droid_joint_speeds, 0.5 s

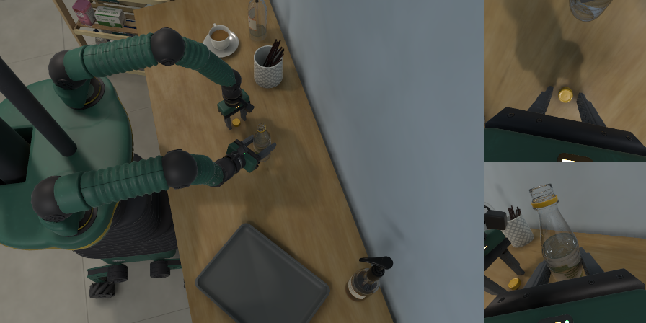R joints -4 79 18 94 -28 -50 -14, 612 97 837, 68 61 -41, 67 -74 0, 57. L joints -7 68 -16 90 35 27 88, 516 236 763, 0 0 -100, -87 -49 0, 55. Torso joints 708. Camera 546 -618 2172, -1 44 -90, 99 -9 -6

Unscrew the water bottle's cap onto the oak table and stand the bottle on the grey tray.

[0.02, -0.19, 0.02, 0.16, 0.04, 0.02, 0.00, 0.52, -0.09, -0.35, -0.12, 0.21, -0.07, 0.17, 0.04, 0.50, 0.000]
